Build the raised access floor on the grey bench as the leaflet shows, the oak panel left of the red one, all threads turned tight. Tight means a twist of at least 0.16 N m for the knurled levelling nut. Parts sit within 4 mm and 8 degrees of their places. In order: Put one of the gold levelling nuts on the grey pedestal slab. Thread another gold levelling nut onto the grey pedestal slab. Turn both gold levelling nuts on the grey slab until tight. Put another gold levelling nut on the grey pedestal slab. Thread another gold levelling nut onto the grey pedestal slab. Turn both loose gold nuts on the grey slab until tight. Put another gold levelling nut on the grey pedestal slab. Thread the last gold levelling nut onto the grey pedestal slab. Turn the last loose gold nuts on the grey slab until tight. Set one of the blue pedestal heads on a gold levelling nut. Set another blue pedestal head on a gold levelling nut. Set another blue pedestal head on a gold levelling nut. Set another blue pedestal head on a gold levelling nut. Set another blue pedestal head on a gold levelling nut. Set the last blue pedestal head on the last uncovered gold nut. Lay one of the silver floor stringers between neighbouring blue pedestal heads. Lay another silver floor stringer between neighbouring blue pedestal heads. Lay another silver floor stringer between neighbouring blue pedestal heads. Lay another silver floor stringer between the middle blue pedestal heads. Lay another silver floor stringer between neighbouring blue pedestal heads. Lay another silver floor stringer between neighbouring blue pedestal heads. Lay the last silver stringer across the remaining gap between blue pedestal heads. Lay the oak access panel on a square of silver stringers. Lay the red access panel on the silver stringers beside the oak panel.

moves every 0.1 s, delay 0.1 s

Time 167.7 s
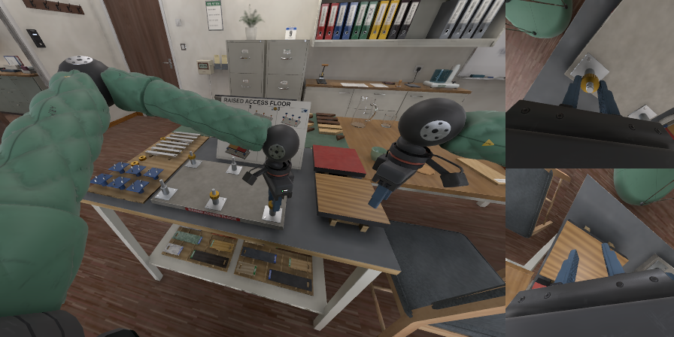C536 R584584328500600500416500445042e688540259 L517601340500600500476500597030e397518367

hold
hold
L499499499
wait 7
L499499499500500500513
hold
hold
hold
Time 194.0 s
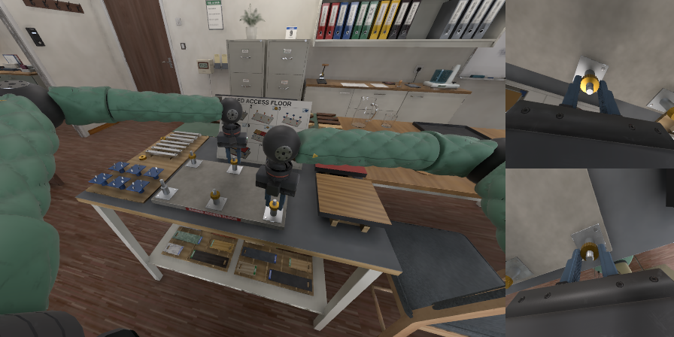C536 R517601339500600500587500451030e642552326 L481602400500600500402500521030e365528352

R501499498500556500500 L501499499500557500500
R501499498500556500500 L501499499500556500500e504506504
R501499498500558500500 L501499499500557500500
R501499498500556500500e501497499 L501499499500556500500e504506504
R501499498500557500500 L501499499500558500500
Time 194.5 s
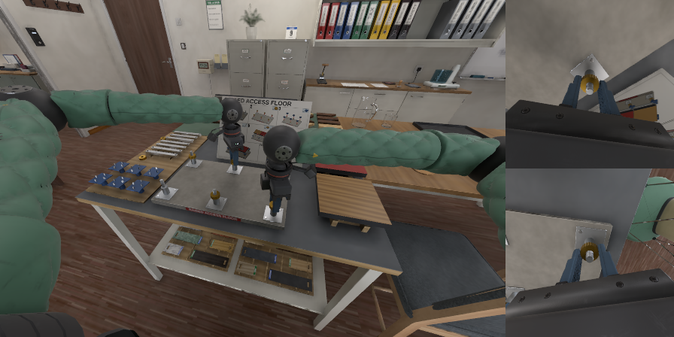C536 R517601339500600500502500400030e642551326 L481602400500600500468500595030e365531352

R501499498500557500500 L501499499500558500500
R501499498500557500500 L501499499500557500500e504506504
R501499498500558500500 L501499499500557500500
R501499498500558500500e500497500 L501499499500558500500e505505504
R501499498500557500500 L501499499500557500500
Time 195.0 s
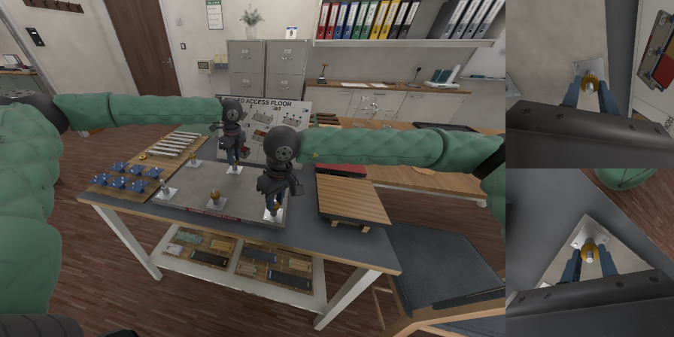C536 R517602339500600500414500449030e642549326 L481602400500600500566500575030e364533353

R501499498500557500500 L501499499500557500500
R501499498499556500500e500498500 L501499499500556500500e503505503
R501499498499556500500 L501499499500556500500
R501499498500557500500 L501499499500557500500
R501499498500557500500 L501499499500557500500e504508504
